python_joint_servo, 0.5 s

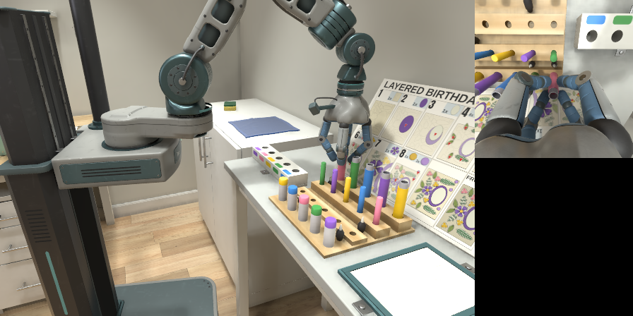R joints 18 -10 26 106 0 48 -67, 598 -100 97, 0 0 -100, 51 86 0, 22, tips 0 -20 157, 21 0 157, 0 22 157, -22 0 157. Torso joints 593. Base. Camera 255 -813 406, 9 92 -38, 99 -11 -3
arm.servo_j([0.306, -0.177, 0.455, 1.854, 0.003, 0.835, -1.162])
arm.gripper.move(0.022)
arm.move_thumb(0.000, -0.020, 0.157)
arm.move_index(0.021, 0.000, 0.157)
arm.move_middle(0.000, 0.022, 0.157)
arm.move_ring(-0.022, 0.000, 0.157)
torso.move(0.593)
base.move(0.000, 0.000, 0.000)

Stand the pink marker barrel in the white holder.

arm.servo_j([0.306, -0.177, 0.463, 1.859, 0.004, 0.819, -1.162])
arm.gripper.move(0.000)
arm.move_thumb(0.000, -0.008, 0.153)
arm.move_index(0.005, 0.000, 0.151)
arm.move_middle(0.000, 0.007, 0.151)
arm.move_ring(-0.007, 0.000, 0.151)
